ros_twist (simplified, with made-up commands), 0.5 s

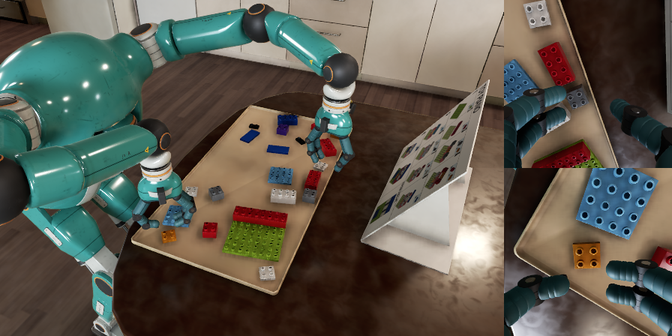R 380 -141 50, 1 -1 -100, 75 66 0, 30, tips 0 -25 130, 12 23 131, -12 23 131. L 655 155 117, 0 0 -100, 94 -34 0, 42, tips 0 30 146, 12 -29 146, -12 -29 146. Base. Camera 832 -648 722, -34 71 -62, 90 43 0

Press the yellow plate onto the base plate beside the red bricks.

right_twist: {linear: {x: 0.000, y: 0.000, z: 0.000}, angular: {x: 0.00, y: 0.00, z: 0.00}}
right_gripper: {position: 0.030}
right_thumb: {thumb_x: 0.000, thumb_y: 0.000, thumb_z: 0.000}
right_index: {index_x: 0.000, index_y: 0.000, index_z: 0.000}
right_middle: {middle_x: 0.000, middle_y: 0.000, middle_z: 0.000}
left_twist: {linear: {x: 0.000, y: 0.000, z: 0.000}, angular: {x: 0.00, y: 0.00, z: 0.00}}
left_gripper: {position: 0.126}
left_thumb: {thumb_x: 0.000, thumb_y: 0.082, thumb_z: -0.001}
left_index: {index_x: 0.000, index_y: -0.087, index_z: -0.001}
left_middle: {middle_x: 0.000, middle_y: -0.087, middle_z: -0.001}
cmd_vel: {linear: {x: 0.000, y: 0.000}, angular: {z: 0.000}}
